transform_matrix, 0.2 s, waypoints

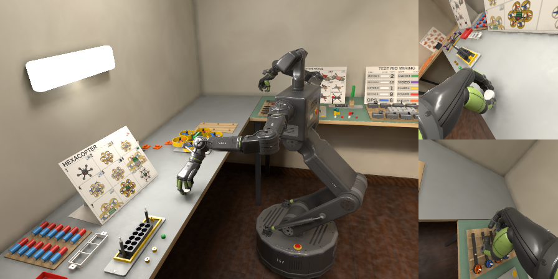R 398 -392 1010, 1 0 -100, 94 -34 1, 11, tips 17 29 106, 18 65 108, 6 44 74, -10 40 66, -21 39 59. L 279 711 846, 0 3 -100, -16 -99 -3, 19, tips 16 -29 124, 24 -61 125, 6 -64 126, -10 -40 59, -21 -40 53. Base. Camera -508 1590 1590, 54 -75 -39, -83 -56 -8
right matrix: 0.341 0.940 0.011 0.398 0.940 -0.341 0.002 -0.392 0.006 0.010 -1.000 1.010; gripper: 0.011; thumb: 0.017 0.029 0.106; index: 0.018 0.065 0.108; middle: 0.006 0.044 0.074; ring: -0.010 0.040 0.066; little: -0.021 0.039 0.059
left matrix: 0.986 -0.164 0.004 0.279 -0.164 -0.986 0.033 0.711 -0.001 -0.033 -0.999 0.846; gripper: 0.019; thumb: 0.016 -0.029 0.124; index: 0.024 -0.061 0.125; middle: 0.006 -0.064 0.126; ring: -0.010 -0.040 0.059; little: -0.021 -0.040 0.053
base: 0.000 0.000 0.000

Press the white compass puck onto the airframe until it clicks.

right matrix: 0.341 0.940 0.012 0.398 0.940 -0.341 0.003 -0.392 0.007 0.010 -1.000 1.010; gripper: 0.010; index: 0.017 0.065 0.108; middle: 0.006 0.044 0.073
left matrix: 0.974 -0.225 0.000 0.280 -0.224 -0.974 0.038 0.710 -0.008 -0.037 -0.999 0.880; gripper: 0.004; thumb: 0.018 -0.056 0.114; index: 0.022 -0.049 0.120; middle: 0.006 -0.049 0.119; ring: -0.010 -0.041 0.057; little: -0.021 -0.040 0.052
